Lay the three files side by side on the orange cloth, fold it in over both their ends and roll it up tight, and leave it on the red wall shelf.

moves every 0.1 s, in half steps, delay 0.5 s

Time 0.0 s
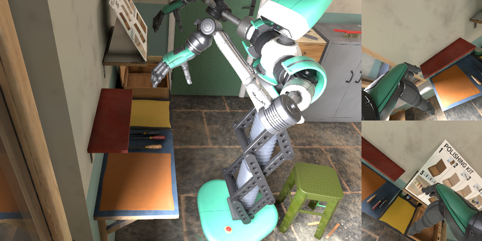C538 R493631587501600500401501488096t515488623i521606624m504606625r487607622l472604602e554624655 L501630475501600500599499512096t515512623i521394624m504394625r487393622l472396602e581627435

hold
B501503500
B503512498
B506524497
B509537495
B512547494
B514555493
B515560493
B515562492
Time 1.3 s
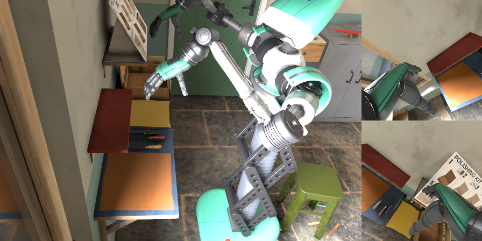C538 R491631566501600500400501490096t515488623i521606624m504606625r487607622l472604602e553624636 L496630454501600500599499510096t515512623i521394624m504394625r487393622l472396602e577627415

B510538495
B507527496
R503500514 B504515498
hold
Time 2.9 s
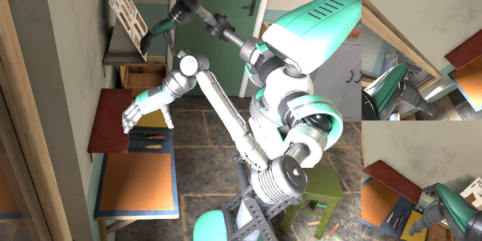C538 R486631529501600500400501494096t515488623i521606624m504606625r487607622l472604602e550624593 L486630416501600500600499507096t515512623i521394624m504394625r487393622l472396602e565627372

R498546499e489558495 L498546499e470586515
R497548501e489560495 L497550501e469588517
R499540502e487558495 L499542502e467584521
R502526501e488544493 L502526501e469566522
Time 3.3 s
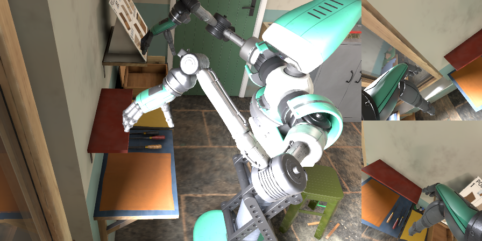C538 R486631529501600500400501494096t515488623i521606624m504606625r487607622l472604602e550624593 L486630417501600500600500507096t515512623i521394624m504394625r487393622l472396602e565627372

Re493522495 Le477540518
hold
hold
L503500499
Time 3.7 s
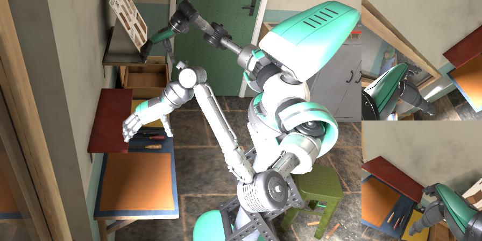C538 R485640529501600500400501494096t515488623i521606624m504606625r487607622l472604602e548634593 L486640417501600500600499507096t515512623i521394624m504394625r487393622l472396602e560643374

hold
R500508500499500497500t500501500r500499500l500499500 L501500503500502500500t500499500r500501500l500501500
R506530496496498490500t500505502i500497501m500498500 L509498515500510500500t500495502i500503501m500502500e503496497
R514560493490498478500t500502501m500497500r500497500l500499501 L520494530503522499500t500498501m500503500r500503500l500501501e511488489
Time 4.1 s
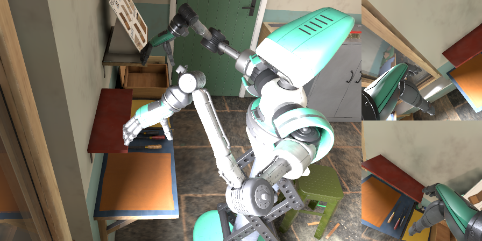C538 R485642529501600500400501494096t515488623i521606624m504606625r487607622l472604602e547640592 L486642417501600500600499507096t515512623i521394624m504394625r487393622l472396602e555652378

R526594489484498465500i500498501r500498500 L534490543503534499500i500502501e518480484
R539618486480498455500t500501500i500498500m500497500r500497500l500499501 L544490549504542500500t500499500i500502500m500503500r500503500l500501501e524480480
R550622480474498448500l500498501 L549488549506546502500l500502501
R560618476471502444500t500502500i500499500m500497500r500497500l500499500 L551490543505546504500t500498500i500501500m500503500r500503500l500501500
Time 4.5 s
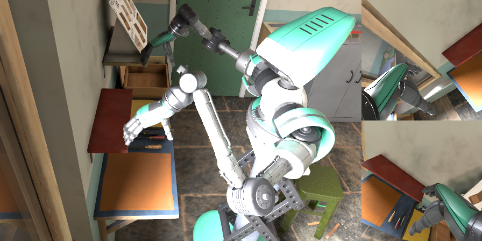C538 R486643529502600499400502494096t515489623i521606624m504606625r487606622l472603603e547640592 L487642417501600500600499505096t515511623i521394624m504394625r487394622l472397603e555652378

R571610471469506441500t500505501i500503499m500499500l500498501 L551492534505546504500t500495501i500497499m500501500r500502500l500502501
R577602467465510439500t500510502i500501500m500498500r500497500l500498501 L550494526506546507500t500490502i500499500m500502500r500503500l500502501
R580586464464514437500t500501500i500502499m500498500l500500501 L550496519507546509500t500499500i500498499m500502500l500500501
R582570461465520435500t500500499m500496500r500498500 L553498514506546511500t500500499m500503500r500503500
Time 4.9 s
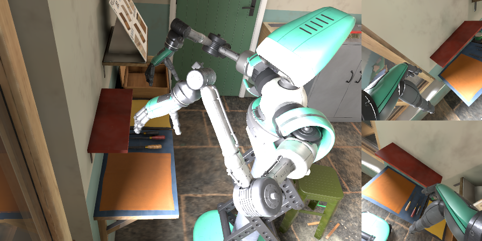C538 R493664526529595487404528490095t515491624i521600626m504603625r488603622l472603603e549647595 L494640426501600502598499480095t515509624i521400626m504397625r488397622l472397603e558649375

R576552458465524435500m500497500l500499500 L551502507507544514500l500501500
R567536459465528435500t500501499m500497500r500497500l500496502 L548506499509542515500t500499499m500503500r500503500l500504502
R553522462467532434500t500501500i500504498l500498501 L546512494510542517500t500499500i500496498l500502501
R538512462470534437500t500502500i500505498m500497500r500497500l500499501 L542516487511540520500t500498500i500495498m500503500r500503500l500501501
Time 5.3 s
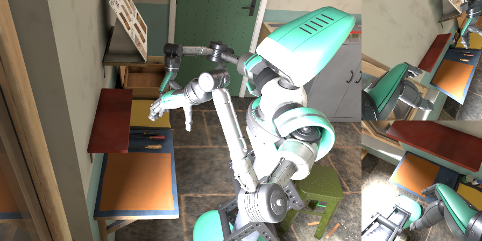C538 R510685518563569464423562484086t515498625i521598627m504601625r488600622l472600604e554658599 L504638433497600505586505449086t515502625i521402627m504400625r488400622l472400604e561651372

R523504466476532444500t500509501 L537522483511534520500t500491501i500495499e588518466
R512500471480530450500t500502500i501506498 L533526479512528518500t500498500i500494498r500501500e601506467
R504498476482528455500t500501500i501500498m500498500r500498500l500499501 L529526482512524518500t500499500i501500498m500502500r500502500l500501501e585514479
R497498481485526459500t500501500i500502499m500499500 L524528484510520517500t500499500i500500499m500501500r500501500e548548499
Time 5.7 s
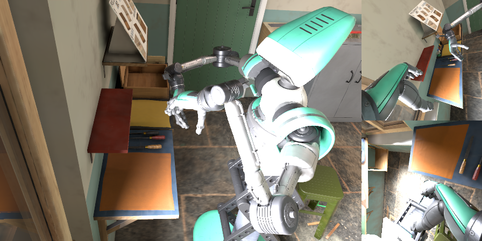C538 R525693509576522439455586475084t515497624i521595627m504597625r488597622l472597606e562666603 L515639435490599513565517425084t515503624i521405627m504403625r488403621l472404606e569656368

R491498485486526461500t500509501i500502500m500497500 L520532484511516515500t500490501i500499500m500503500e516584518
R485496485486526461500t500501500i500502499m500498500r500498500l500499500 L517536481511514515500t500499500i500499499r500502500l500501500
R475498483485532453500i500498499 L518550477516512520500i500503500
R464500483483538443500t500497499i500495499m500498500r500497500l500499500 L522566474519510521500t500503499i500506499m500502500r500503500l500501500
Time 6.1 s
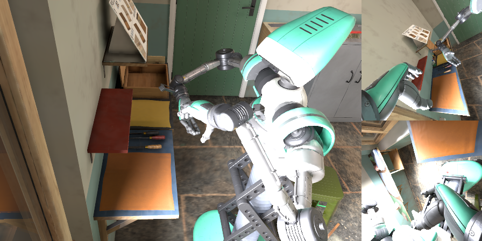C538 R529693501561482422484593467078t515502624i521596627m504594625r488595622l472596607e567670604 L522643431479595525542531415080t515498624i521402627m504405625r488405621l472404607e586660361

R455504489483542438500l499501500 L518578473521502518500t500499500i500498500m500501500l499499500
R446508494483544437500t500502500i500495500m500497500r500497500l499501500e512508503 L514582478521496513500t500490500i500501500m500503500r500502500l499499500
R439516500486544435500t500503500i500498500m500499500 L504584484521490507500t500499500i500502500r500502500
R433522504486544435500t500509501i500496501m500498500r500497500l500499500 L496584490520486500500t500499500i500506499m500504500r500503500l500501500
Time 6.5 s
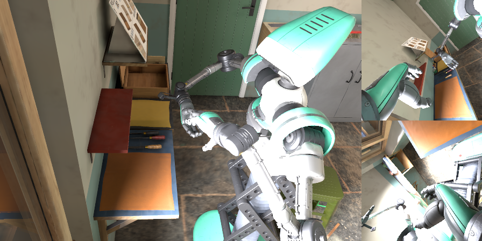C538 R526691498536459416504591458074t515505625i521598626m504592625r488593622l473592608e570672605 L526649429471589535526543414074t515494625i521403626m504408625r488407621l473408608e593675363

R431528510485544437500t500502500i500497500m500498500 L485582494518484493500t500499500i500499500m500501500
R429534513485544437500t500503500m500499500r500497500l500498500 L477580499516482487500t500490500i500500501m500502500r500502500
R429540520483542437500t500510500i500494500m500497500 L469576502514480482500t500499500i500503500m500502500r500502500l500501500
R432544523483542437500t500501500i500498500m500496500r500497500l500498500 L465572507511482479500t500501500i500507500m500504500r500503500l500503500
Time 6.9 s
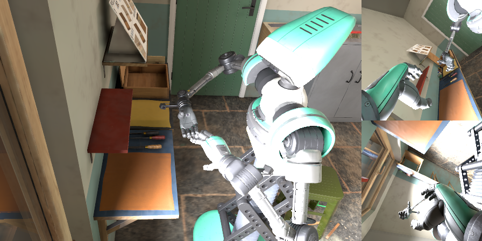C538 R514692496487443419527577442072t515504624i521592625m504590625r488590622l472591609e573674605 L529665424460577549520559422070t515492625i521405626m504410625r488409621l472409609e602702379

R434548527483542437500t500502500i500498500m500498500 L460568511509482478500i500508499
R439552531482542436500t500505499i500495500m500497500r500497500l500497500 L457566514506484476500t500493500i500498500m500501500l500501500
R443556532482542436500t500499500i500501500m499500500 L455566518504486476500t501483498i500501500m500503499r500501500
R450558531482542436500t500504500i500498500m500498500r500497500l500497500 L455564520502486475500t500498500i500504500m500503500r500504500l500503500
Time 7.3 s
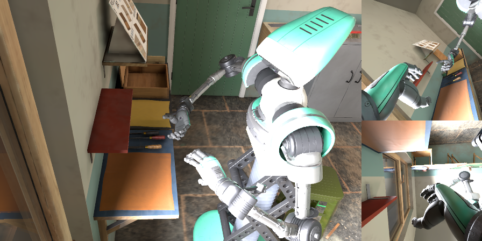C538 R497699499439453436536555425064t515509624i521588625m504588625r488587622l473589609e575678604 L526682423458573554532568434063t515488625i521406626m504412625r488412621l473411609e614713394

R457558530479542437500t500497500i500498500m500497500 L454562522498488475500i500503500l500503500
R462558529478542439500t499500500i500498500r500498500l500498500 L454560526495490476500t499507501i500503500m500503501r500504500l500504500
R469556528476542438500t500501500m500499500r500498500 L454560531492490477500i500504500
R476554525476542438500t500508500i500498500m500499500r500497500l500497500 L455560533490490476500t500498500m500503500r500503500l500503500
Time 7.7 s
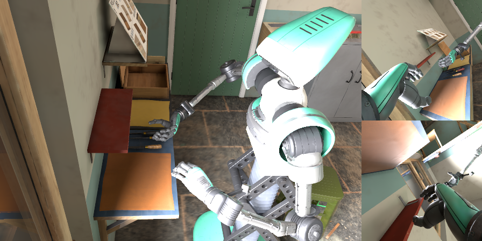C538 R483711506408483465530527409054t515515624i521583626m504584625r488584622l473586609e577684602 L517697426464576554551564443058t515487625i521412626m504416625r488415621l473413609e617714398

R485550520474542439500t500501500i500496500m500497500l500498500e521568431 L457558536488492477500t500498500i500504500
R489546515474542439500t500506499r500497500l500497500 L458558539485494479500t500496499m500502499r500503500l500503500
R497540507474542439500t500499500i500498500m500498500 L459556541480494481500t501487498i500506499m500504499
R502534501474540439500t500502500i500498500r500497500l500497500 L460556544477494482500t500497500i500505500m500503500r500503500l500502500
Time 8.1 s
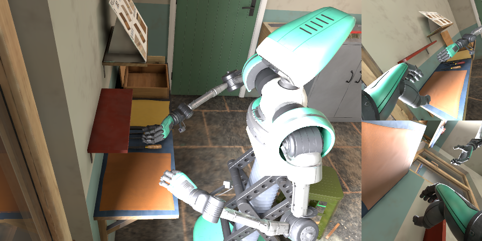C538 R474726513403524493508504400053t515514624i521582626m504582625r488582622l473583609e580695596 L508711431474583550566553447054t515486625i521416626m504419625r488419621l473417609e612714397

R509528493472538438500t501508499i500494499m500497499 L461556546472496484500t500496500i500504500
R517518485472538438500t500501500i500495500m500495500r500497500l500497500 L460554548469498485500t499503501l500503500
R524508475473536436500t500504500i500497500m500498500 L462552549466498488500t500499500i500501500r500502500
R526498470475534437500t499498500m500499500l500497500 L467546547465498491500t500494499i500504499m500502500r500503500l500503500
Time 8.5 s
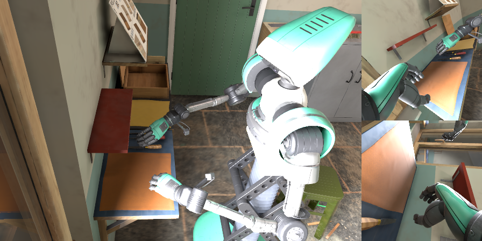C538 R473738518424565511475488404045t515519624i521579626m504579625r488578622l473580609e583708583 L500724439487590540576535446047t515483624i521420626m504422625r488422621l473420609e604714396

R527494472479526448500t500499500i500499500r500498500 L475536539469500496500t500499500i500501500m499500500
R522492479484518461500t500505499i500496499m500498499 L482522527477502499500t500495500i500504500m500502500
R514494488492510477500t500499500i500499500m500498500 L492510514487502501500t500503500i501500500m500502500
Rt500501500i500499500m500500501 L498502506t500503500
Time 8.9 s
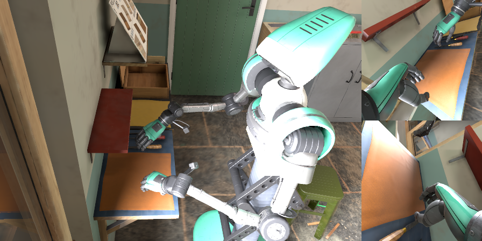C538 R477745515464593511444488418037t515523624i521574625m504576625r488575622l473577609e580714571 L492736447497598521581514443039t515479624i520425626m504425625r488424622l472423609e591714399

Rt500505499i500496499m500499500 L500500500
Rt500498500i500501500m500498500
Rt500497501i500501500
hold
